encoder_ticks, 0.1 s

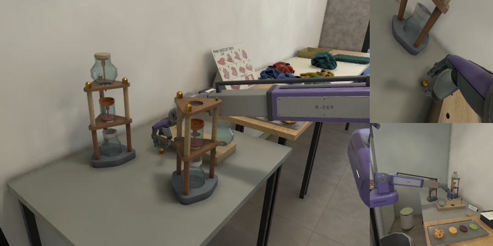R joints 7 80 182 -2 -43 4, 809 -83 42, 0 0 -100, 98 -17 0, 29, tips 15 26 122, 24 70 123, 6 70 123, -8 31 78, -18 32 70. Torso joints 602. Base. Camera 355 849 587, 32 -86 -40, -93 -36 2
2128,2954,182,2021,1563,2097,29,15,26,122,24,70,123,6,70,123,-8,31,78,-18,32,70,602,0,0,2048

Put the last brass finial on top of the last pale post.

2128,2939,185,2020,1577,2098,29,15,26,122,24,69,123,6,69,123,-8,31,78,-18,32,70,602,0,0,2048
